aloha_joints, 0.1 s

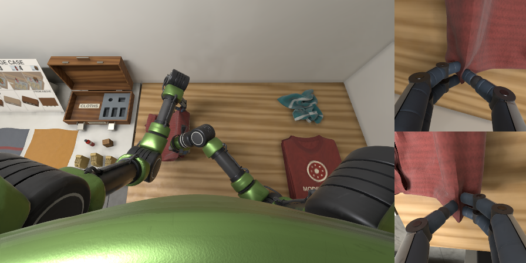R joints -40 -10 107 39 -66 123, 323 84 117, 0 15 -99, -1 -99 -15, 2, tips 0 -11 147, 12 8 147, -12 8 148. L joints -18 16 82 -25 -101 -78, 550 87 124, 3 -26 -97, 4 97 -26, 0, tips 0 10 145, 12 -7 147, -12 -6 147. Torso joints 761. Base. Head 0 68. Camera 90 0 941, 37 0 -93, 0 -100 0
[-0.306, 0.272, 1.427, -0.442, -1.768, -1.363, 0.00, 0.000, 0.010, 0.145, 0.012, -0.007, 0.147, -0.012, -0.006, 0.147, -0.694, -0.182, 1.860, 0.685, -1.147, 2.155, 0.01, 0.000, -0.011, 0.147, 0.012, 0.008, 0.147, -0.012, 0.008, 0.148, 0.761, 0.000, 0.000, 0.000, -0.002, 1.185]

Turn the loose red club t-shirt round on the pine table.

[-0.248, 0.237, 1.540, -0.367, -1.773, -1.429, 0.00, 0.000, -0.020, 0.127, 0.012, 0.016, 0.134, -0.012, 0.018, 0.134, -0.699, -0.176, 1.915, 0.698, -1.170, 2.189, 0.00, 0.000, 0.022, 0.127, 0.012, -0.015, 0.134, -0.012, -0.017, 0.134, 0.761, 0.000, 0.000, 0.000, -0.002, 1.184]
